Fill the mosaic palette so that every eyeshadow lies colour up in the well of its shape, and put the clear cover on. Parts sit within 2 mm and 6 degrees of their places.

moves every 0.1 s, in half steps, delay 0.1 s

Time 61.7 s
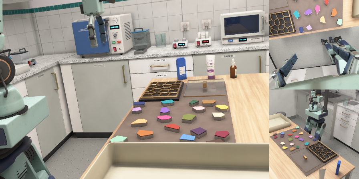C516 R459537539499600500486500401138e395449482

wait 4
Re507500493
hold
hold
Re506500494
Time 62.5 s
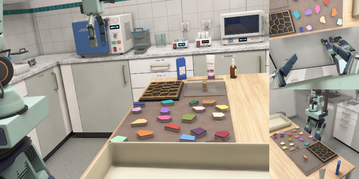C516 R459537539499600500486500401138e395449481

hold
hold
hold
hold
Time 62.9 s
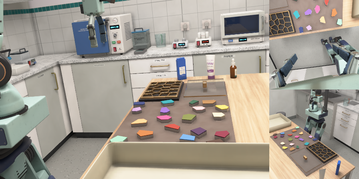C516 R459537539499600500486500401138e396449480

B500502500
B501505499
B501509498
B502513497
